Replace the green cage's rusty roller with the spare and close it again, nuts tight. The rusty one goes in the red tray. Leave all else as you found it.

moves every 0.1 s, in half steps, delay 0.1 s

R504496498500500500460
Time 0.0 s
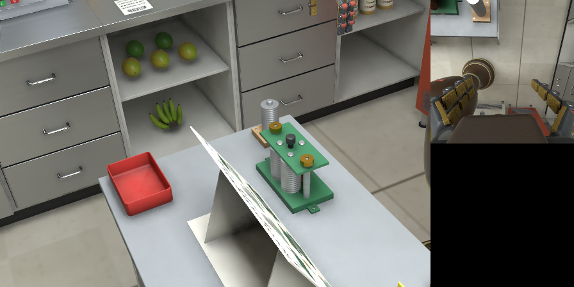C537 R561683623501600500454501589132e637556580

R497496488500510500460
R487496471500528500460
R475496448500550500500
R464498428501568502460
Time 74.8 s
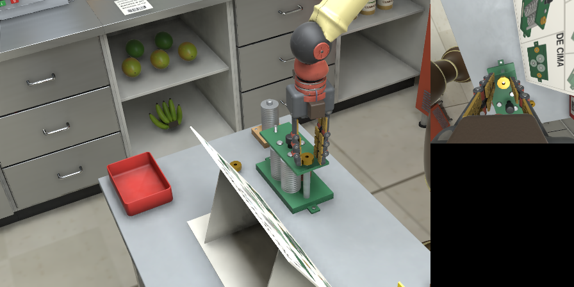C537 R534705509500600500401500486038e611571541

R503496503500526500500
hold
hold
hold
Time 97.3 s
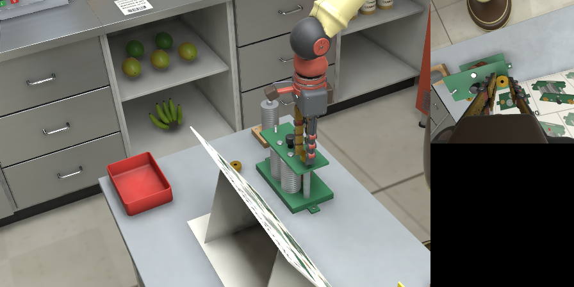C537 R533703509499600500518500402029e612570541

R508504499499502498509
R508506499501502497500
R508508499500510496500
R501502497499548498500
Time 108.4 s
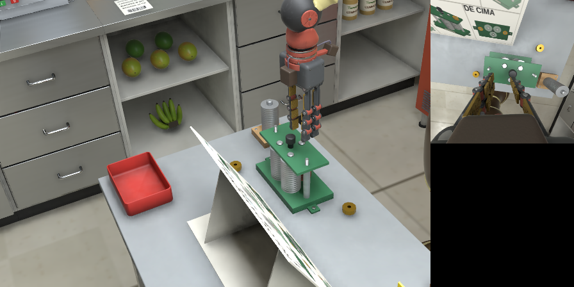C537 R531694521501600499442501582040e614566548

R484540518501524502500
R494546507503516501500
R499540503501508502470
R502522499
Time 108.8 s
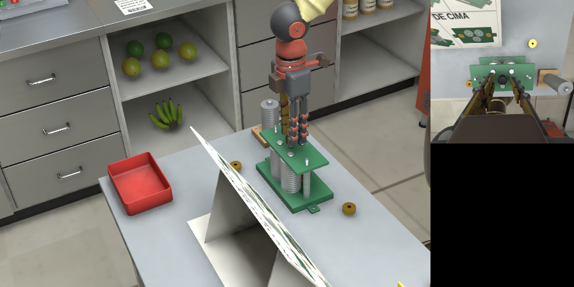C537 R526703526501600500458500591040e607570548

R504506500501502502500
hold
R503496501500500500500
hold
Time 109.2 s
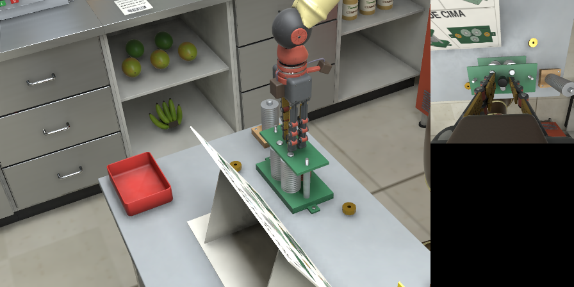C537 R526705526500600500460500592035e607571548

hold
R502498499
hold
hold
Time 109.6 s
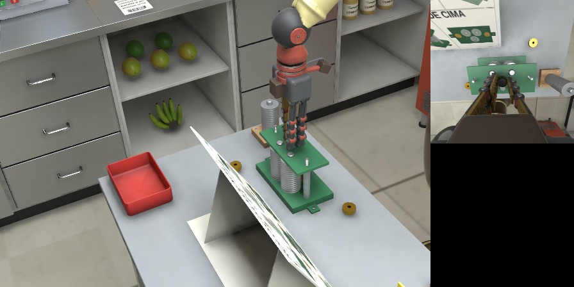C537 R526705526500600500460500591023e606571548

R502480499
R502460499
R504446498
R508446492
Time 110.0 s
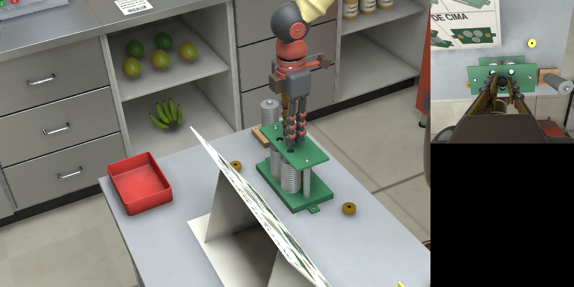C537 R526701526500600500459500591022e608570548

R515458474
R520468456
R529480432
R537490411
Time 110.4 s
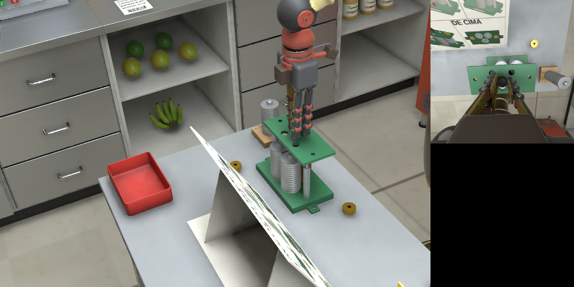C537 R529693519500600500460500591022e613566547

R544496402
R546496401
R546494401
R544494402
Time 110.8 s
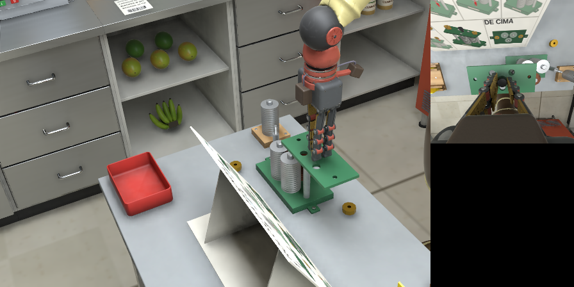C537 R538693497500600501460499591022e617566539

R544496402
R542502403
R539516411
R534536424
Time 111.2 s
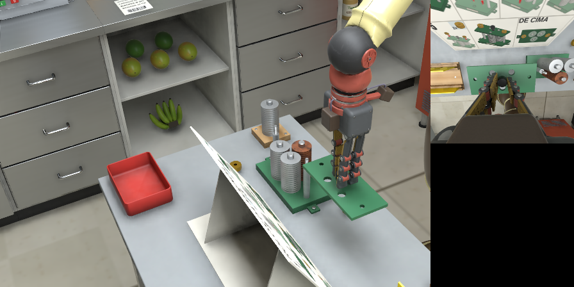C537 R548694475499600501460499591022e619567530

R526562445
R516584467
R507598486
R501600497
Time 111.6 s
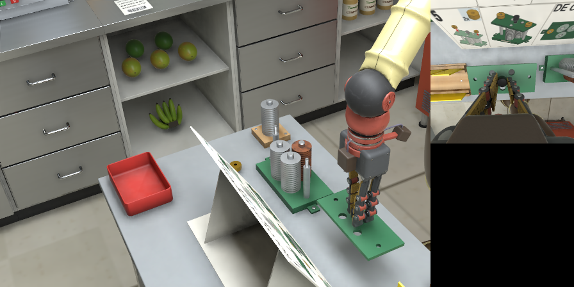C537 R553710464500600501460499591022e616574520

R500588504
R501572506
R502550504
R502534504498498501518
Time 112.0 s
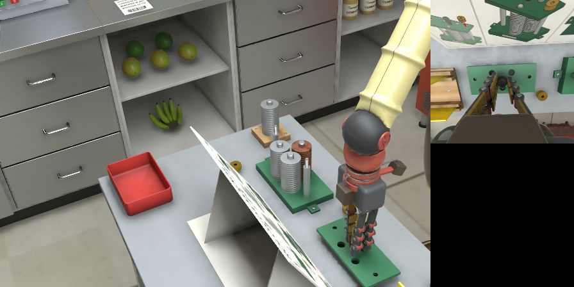C537 R553729463500600501460499591022e609584514

R500514504
R500500504
R502498504500502500500
hold
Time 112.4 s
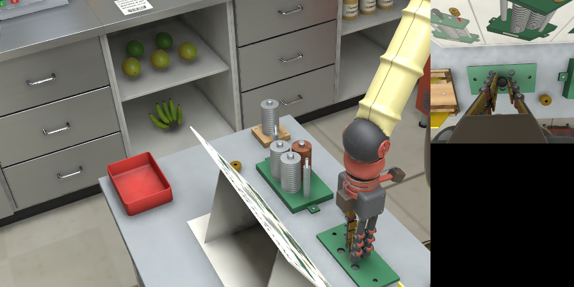C537 R553732463500600500459500591023e608586512

hold
hold
hold
hold
R501478502500498500518
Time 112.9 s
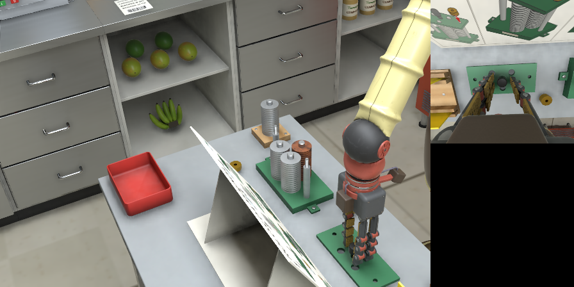C537 R553733464500600500460500591041e607587512

R501454502
R501426502500496500500
R502412505500494500500
R499402512500494500500
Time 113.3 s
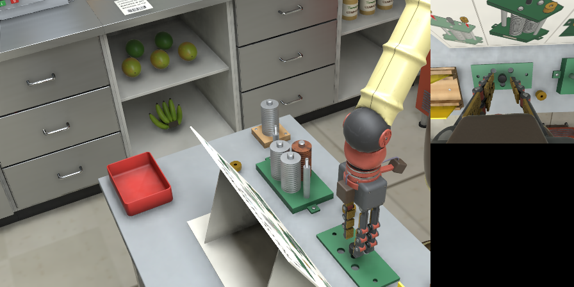C537 R553724463500600500458499591041e611582515

R494400522499494498500
R488414538499494498500
R484434557502494499500
R477456578502494499500
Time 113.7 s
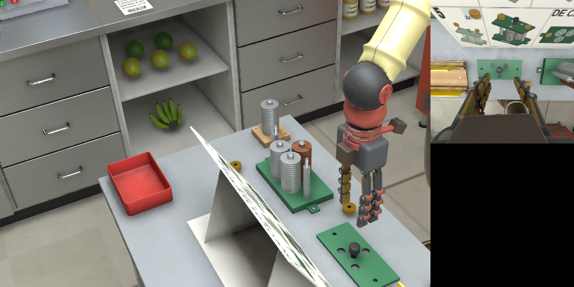C537 R551704468500600499453500588059e617572523

R473474593502492499500
R473488602502494499500
R471494602500494500500
R471498602500494500500
